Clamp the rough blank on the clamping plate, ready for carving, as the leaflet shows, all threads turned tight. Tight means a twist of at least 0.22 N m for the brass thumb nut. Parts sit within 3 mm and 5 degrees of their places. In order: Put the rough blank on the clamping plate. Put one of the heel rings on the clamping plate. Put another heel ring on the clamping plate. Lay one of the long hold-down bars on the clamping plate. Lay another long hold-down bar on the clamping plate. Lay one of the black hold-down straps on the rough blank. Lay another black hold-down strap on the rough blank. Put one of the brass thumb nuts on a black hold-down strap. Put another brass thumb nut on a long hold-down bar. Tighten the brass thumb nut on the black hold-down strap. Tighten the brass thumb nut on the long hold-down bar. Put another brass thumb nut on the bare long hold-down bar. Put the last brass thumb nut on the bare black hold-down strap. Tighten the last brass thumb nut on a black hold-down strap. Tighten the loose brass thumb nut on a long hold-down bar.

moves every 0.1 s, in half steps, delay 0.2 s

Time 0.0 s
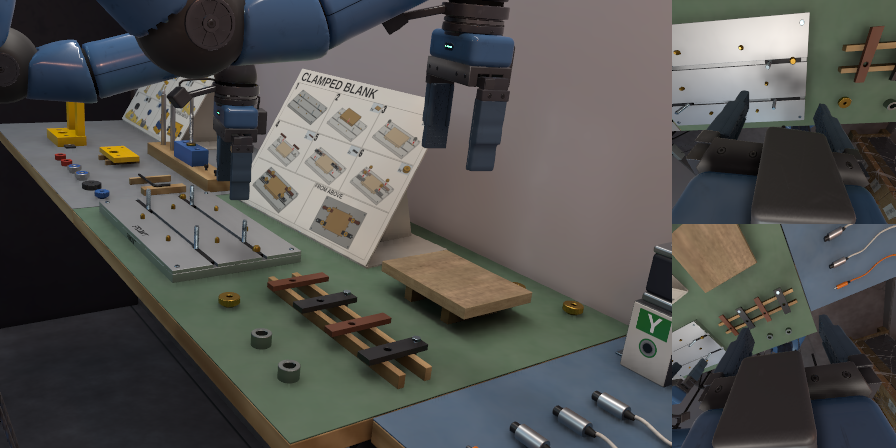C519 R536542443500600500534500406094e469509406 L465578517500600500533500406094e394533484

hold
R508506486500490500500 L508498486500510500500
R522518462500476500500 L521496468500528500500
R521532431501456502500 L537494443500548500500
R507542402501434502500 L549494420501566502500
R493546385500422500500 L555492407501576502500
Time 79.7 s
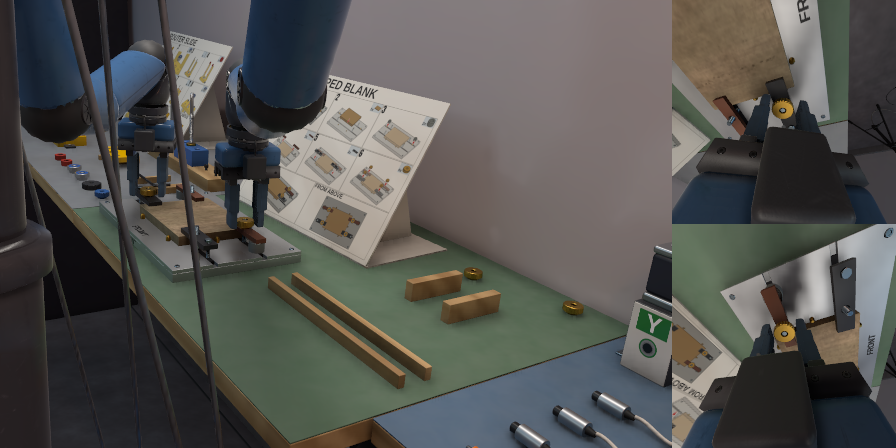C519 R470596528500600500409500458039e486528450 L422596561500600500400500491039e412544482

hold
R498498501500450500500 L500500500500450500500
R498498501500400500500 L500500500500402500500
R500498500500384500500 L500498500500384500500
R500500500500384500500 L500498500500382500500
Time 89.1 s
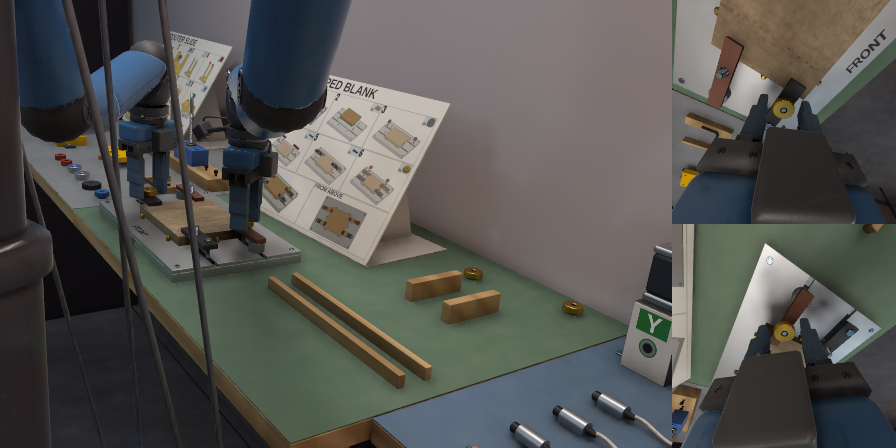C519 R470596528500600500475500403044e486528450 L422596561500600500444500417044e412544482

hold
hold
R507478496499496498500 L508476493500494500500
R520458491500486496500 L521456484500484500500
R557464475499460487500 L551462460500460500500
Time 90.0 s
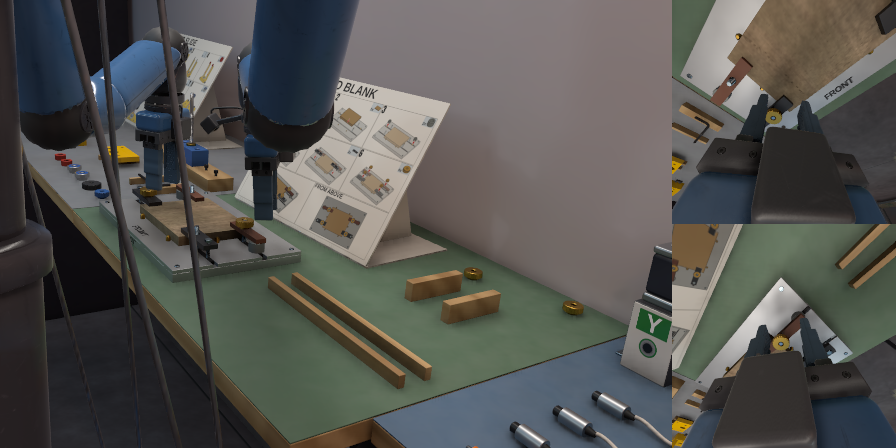C519 R484588521512599502511501401044e492537439 L435589551500600500478500402044e415547473

R608500455511422475500 L599500424499418498500
R596498462513430479500 L599500424499420498500
R580498467514440483500 L598500425497422499500
R558500477512456489500 L590500431499428498500
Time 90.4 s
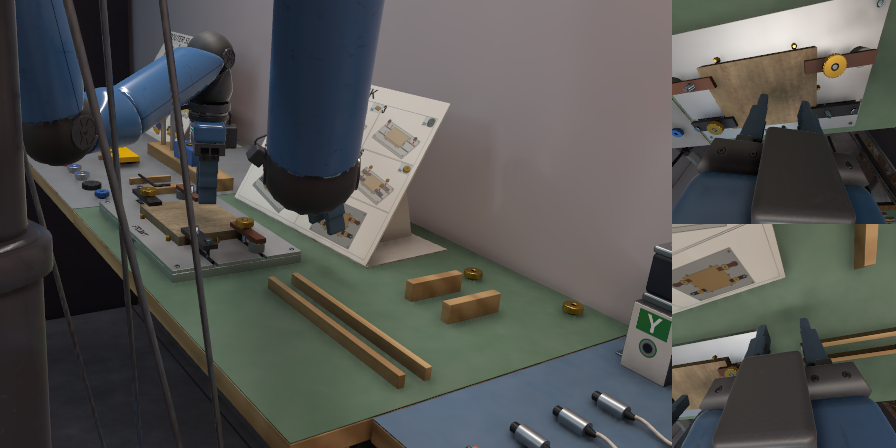C519 R506588512522596518560501420044e497545423 L455589535500600501531501405044e417548467

R538500486508472493500 L577500441499436498500
R518498492504486495500 L556500457499452498500
R503500498 L538500474499470498500
L518500487499484498500
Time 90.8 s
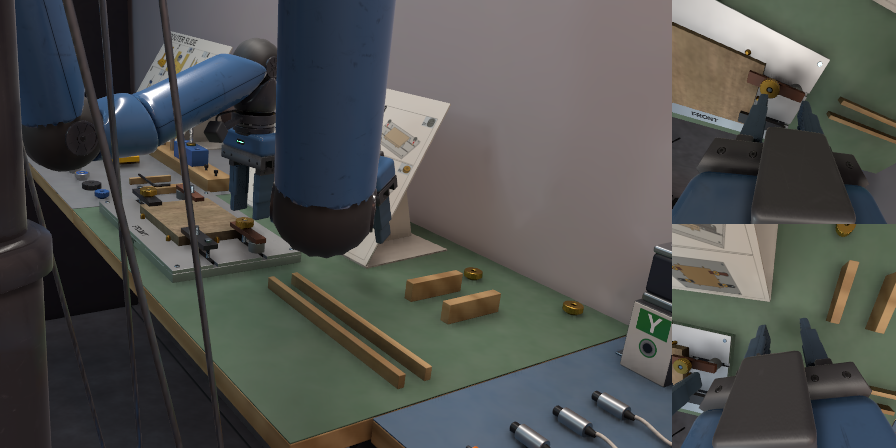C519 R519588506522592534584501445044e500549408 L474589520500600500576501435044e421548463

hold
L500500500
hold
L502500499
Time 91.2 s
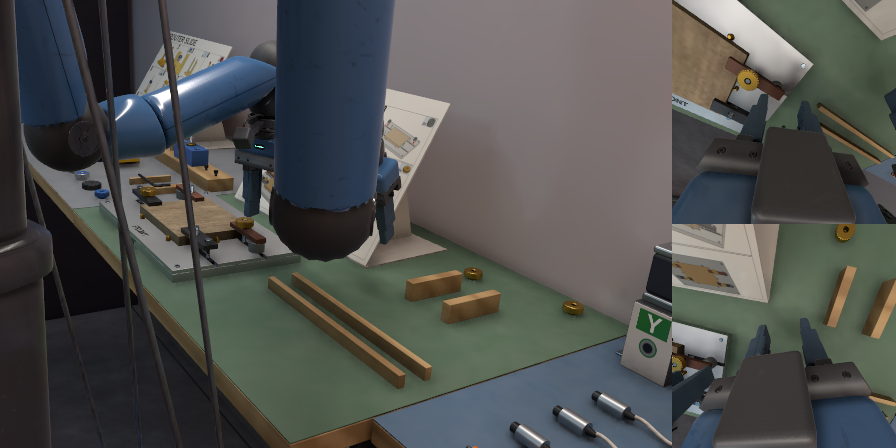C519 R520588506522591535585500447044e500549407 L479589516500600500585500447044e422548463

hold
B501500496
B502499485
B503499469
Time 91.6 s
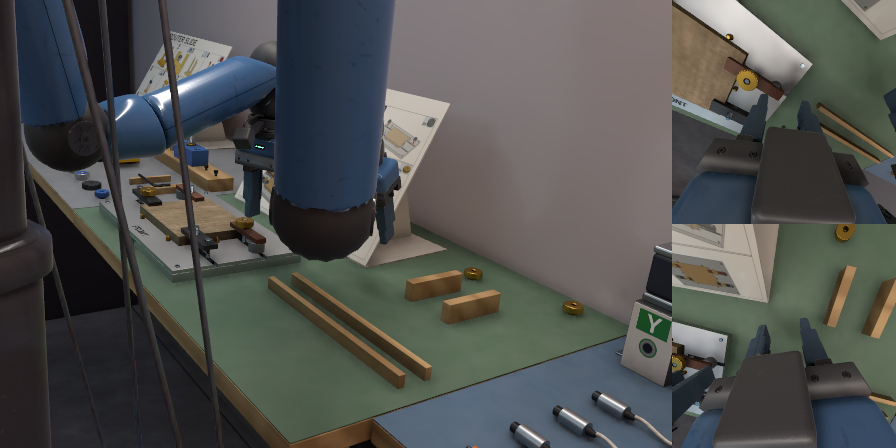C519 R520588506522591535585500447044e500549407 L479589516500600500585500447044e422548463

B505498454
B507497443
B507497436
B507497433
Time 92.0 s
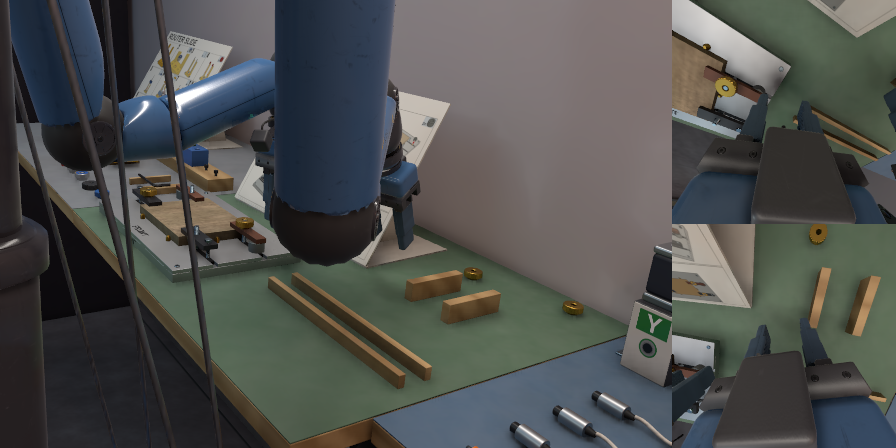C519 R529588500525591533580500439044e502549403 L490589514501600500580500440044e429548465

B507497433
B507497438
B506498448
B504498461
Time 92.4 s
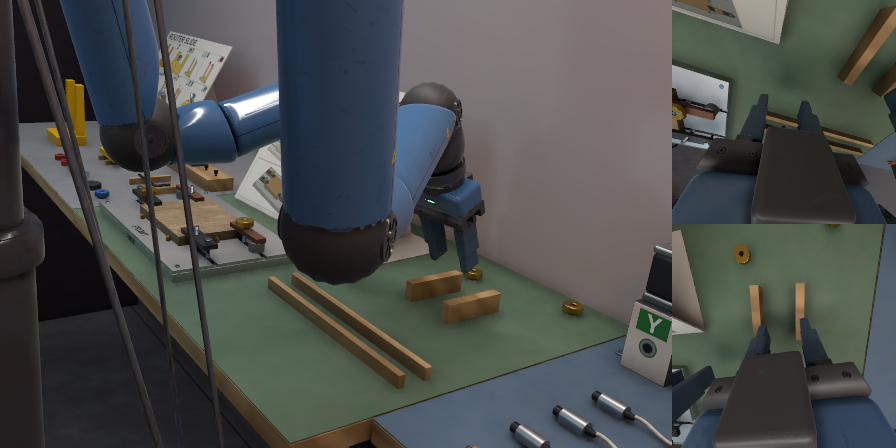C519 R553588480532591526564500423044e503549391 L517589502500600500564500423044e448548469

B503499475
hold
hold
R500498504 L500500504 B500500500
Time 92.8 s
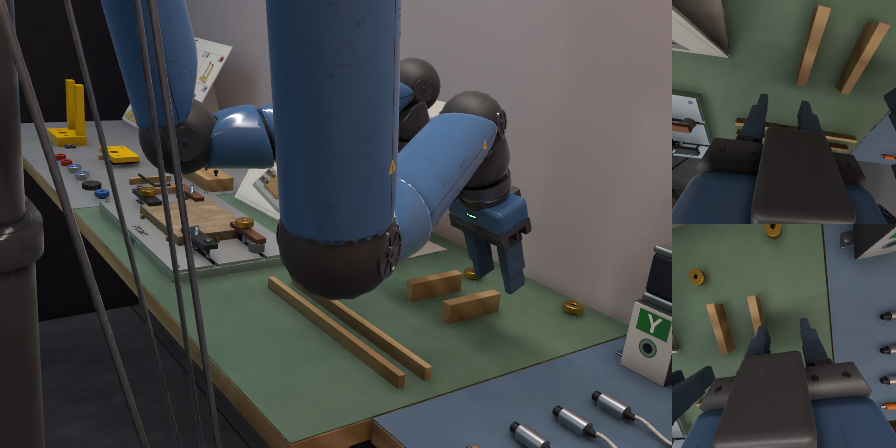C519 R562588469534591523556500417044e503549387 L529589495500600500556500417044e455548469

R519498514 L519498514500496500500
R543500528 L543498528500490500500
R569502546 L570498548500484500500
R589502560 L589500560500482500500
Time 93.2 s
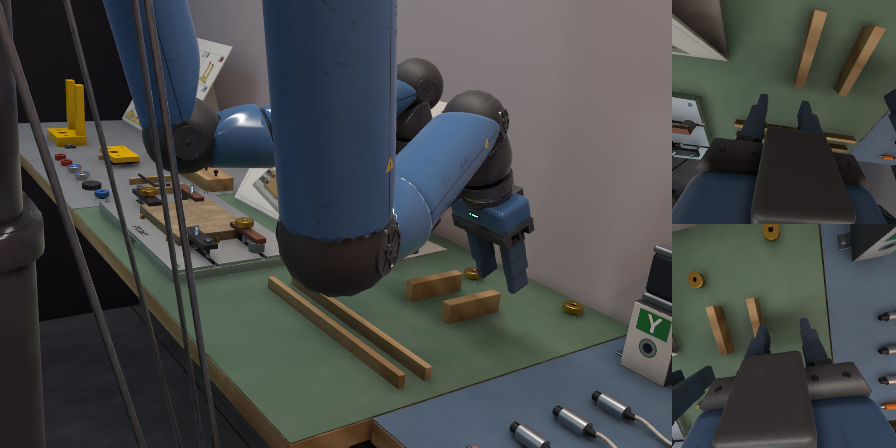C519 R563588470534591523555500417044e505549388 L530589496500600500557500418044e457547470

R596502565 L596502568500480500500
R594504564 L593506567500480500500
R580510556 L581512558502482499500
R564518544 L564520544502484499500
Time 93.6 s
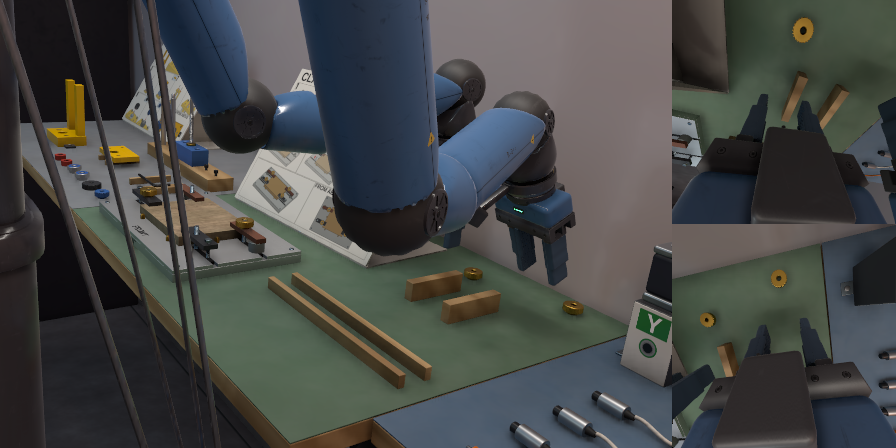C519 R581588482534591523555500417044e516543403 L548589508500600500567500426044e475540479

R540524526 L541526528501490497500
R519526513 L520526512501496497500
R505516504 L506518503
R500502500
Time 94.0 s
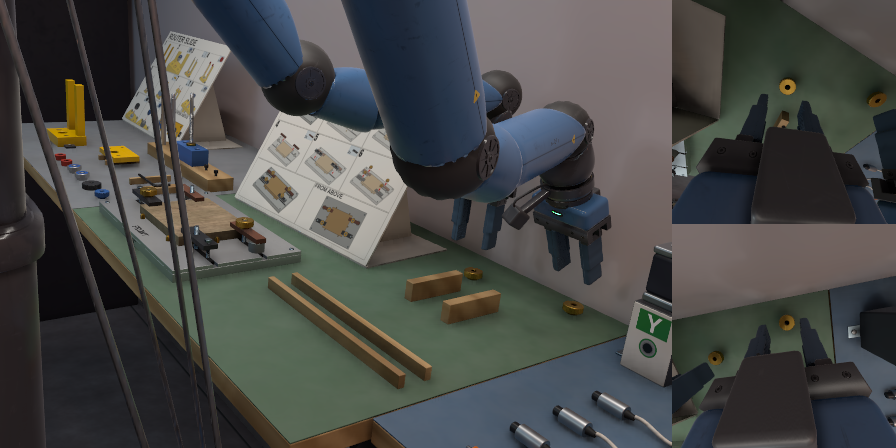C519 R596593493534591523555500417044e528533416 L563594519500600500575500434044e490528487

hold
hold
hold
hold
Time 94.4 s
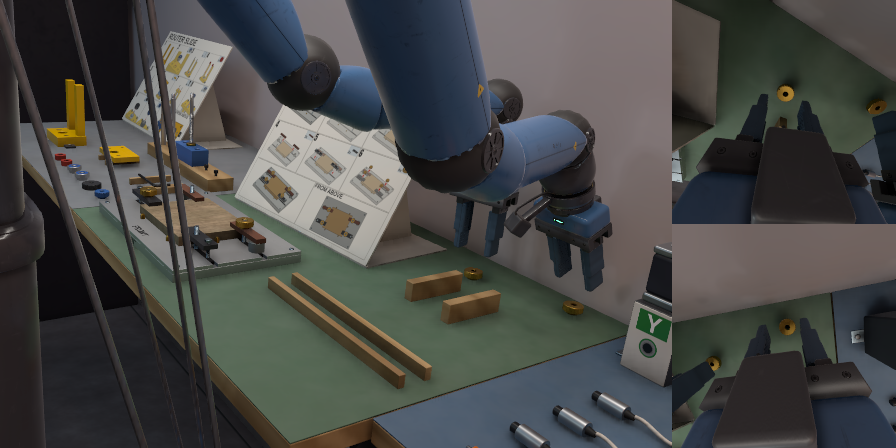C519 R596594493534591523556500417044e528533416 L563596519500600500575500434044e490528487

R500502500
hold
hold
hold
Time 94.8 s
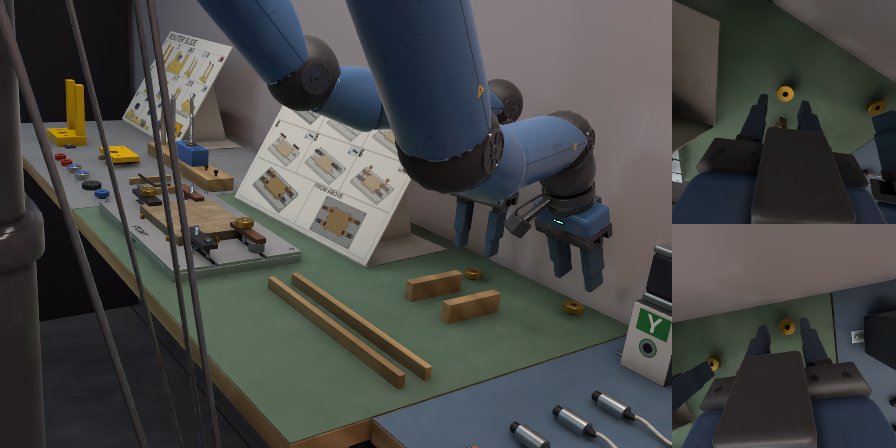C519 R597595493534591523556500417044e528533416 L563596519500600500575500434044e490528487

R502514499 L501514497
R503530498 L503530498
R503538498 L503538498
R502540499 L502540499
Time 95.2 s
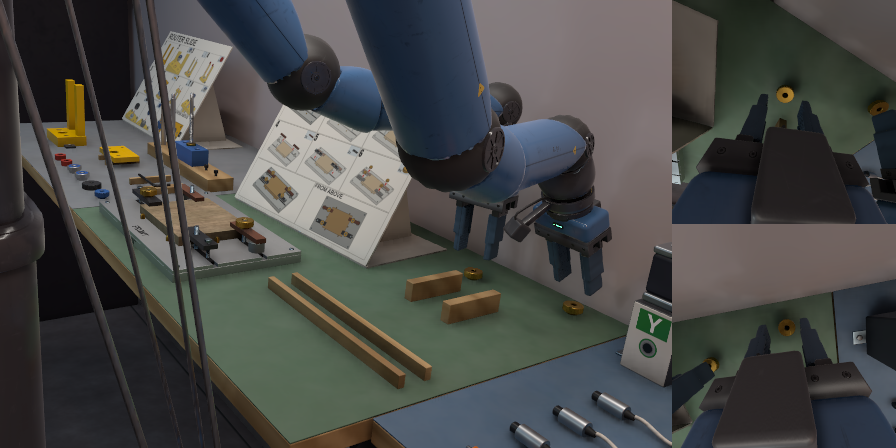C519 R597597493534591523556500417044e529532416 L563598519500600500575500434044e491528487

R500532500 L499534498
R500522500 L500522500
L499510498
hold
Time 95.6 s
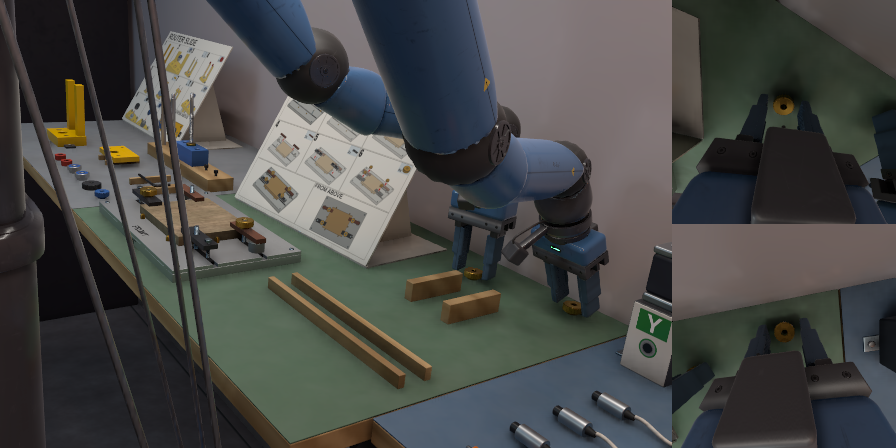C519 R597605493534591523556500417044e530531418 L564606519500600500575500434044e493525488

hold
hold
R500500500500500500460 L500500500500500500460
R500500500500500500460 L500500500500500500460
R500500500500500500460 L500498500500500500460
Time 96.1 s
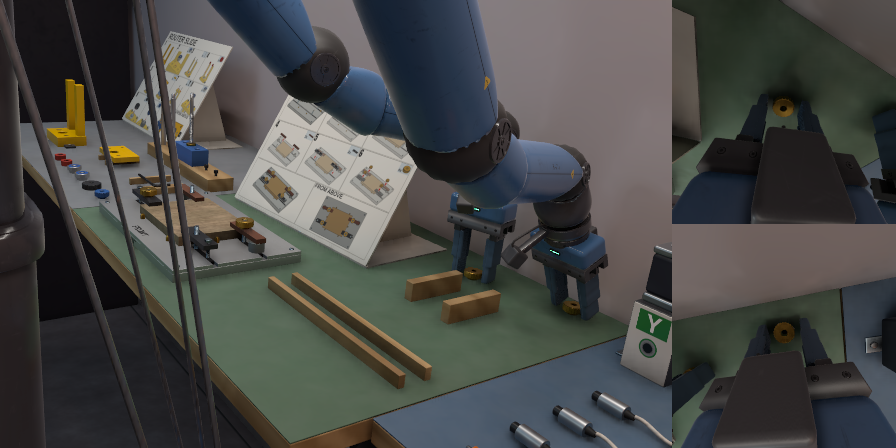C519 R597606493534591523556500417044e530531418 L564607518500600500575500434044e493525488

L500498500500500500461
R498498501500500500462
hold
R500498500
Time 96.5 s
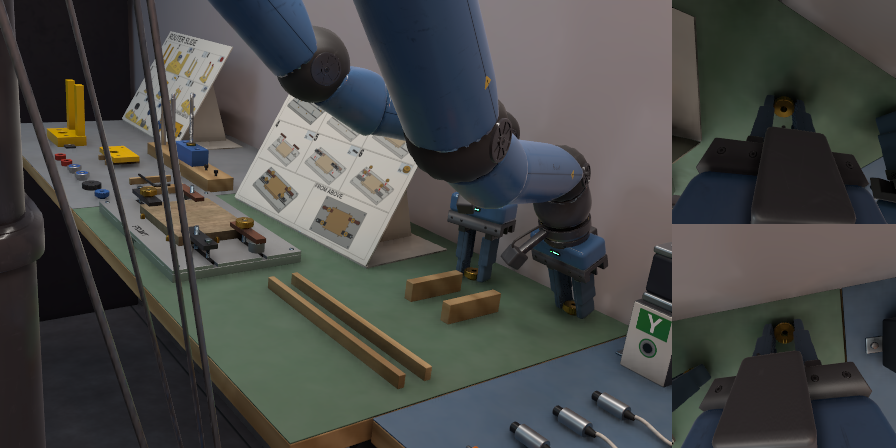C519 R597606493534591523556500417028e530530418 L564607519500600500575500434028e493525488

hold
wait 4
L498472501
L494444497500494500500
L475436484500476500500
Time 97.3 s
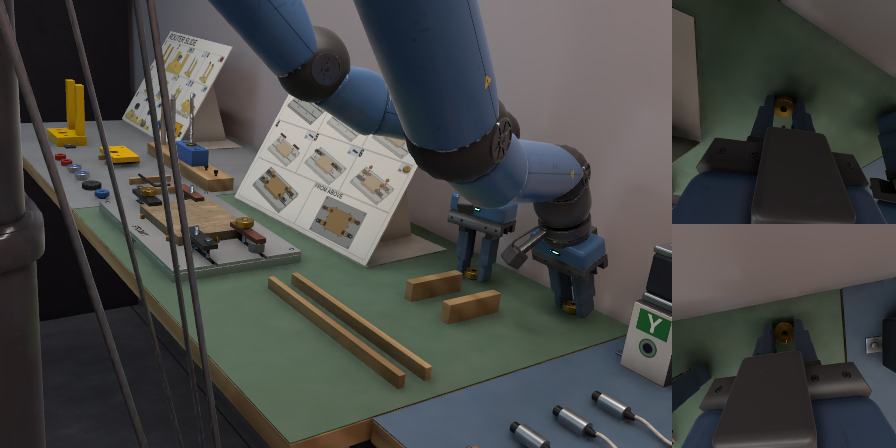C519 R597606493534591523556500417028e530530418 L564606519500600500575500434028e493525488

L454436471498456501500
R497486499 L436446460498438501500
R497464499 L417468450499418503500
R484442500500496500500 L400488448499404503500
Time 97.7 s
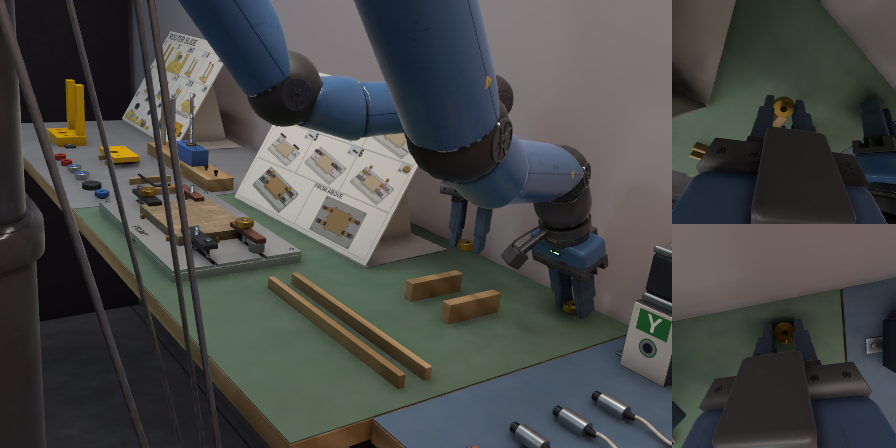C519 R597605493534591523556500417028e530530418 L557592515501600500589499454028e485533484

R456428499500488500500 L386496456500400500500
R423434497500480500500 L381500475500402500500
R396458499500474500500 L382500502498400501500
R383482499500470500500 L392500529498400501500
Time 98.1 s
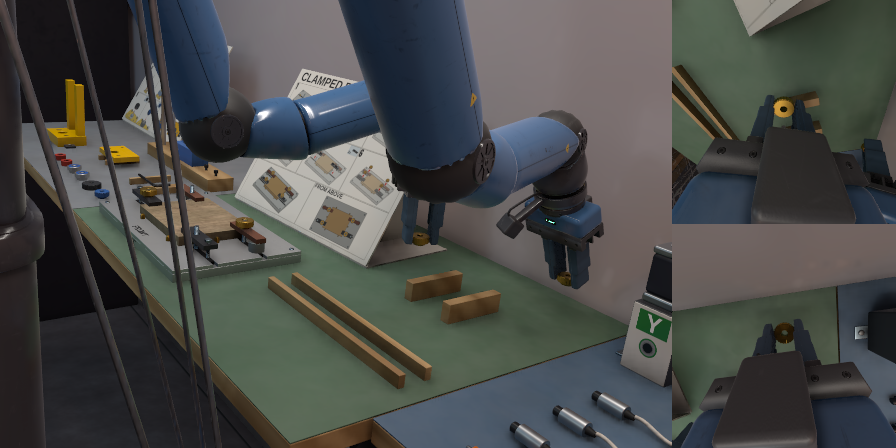C519 R588591493532591526562500422028e523537412 L532589505501600500595499531028e459546473

R381498500500468500500 L409502554499400503500
R381502500498468501500 L421502567499400503500
R380502499498468501500 L426502572501400502500
R379502497500468500500 L426500572501400502500
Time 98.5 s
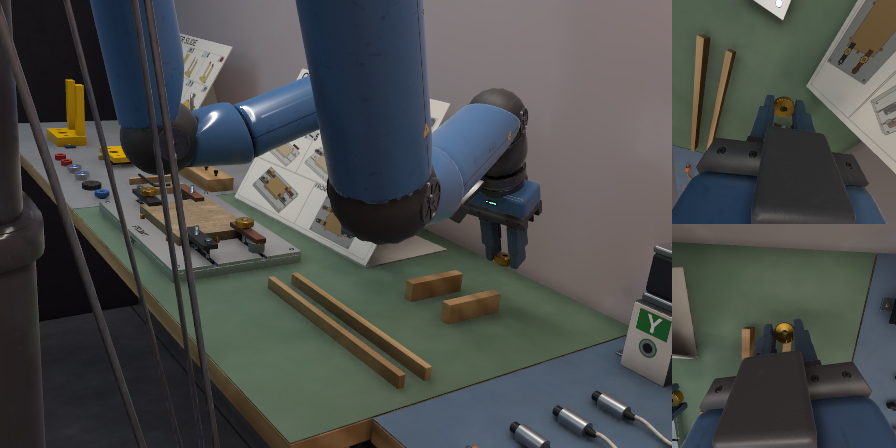C519 R565589492527591532577500436028e514543405 L513589513500600499555500584028e449549471

R377502498501468502500 L423500575501400502500
R377500498501468502500 L426500572501404502500
R379500497500470500500 L434500567501414502500
R388502496500472500500 L446500555501430502500
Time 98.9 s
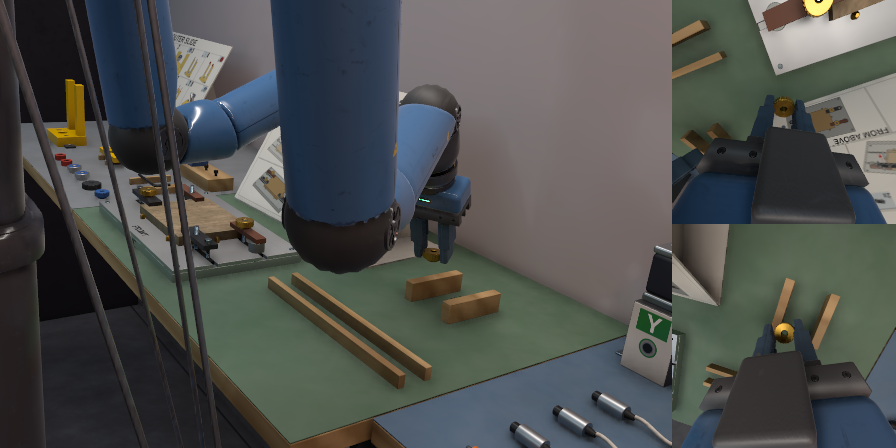C519 R539589492518591537590500456028e504547396 L497589529500600499483501598028e444549472

R401502499498474501500 L463500539502450499500
R419500499499478503500 L479500523502470499500
R443500497501484502500 L491498509501488502500
R467500498500490500500
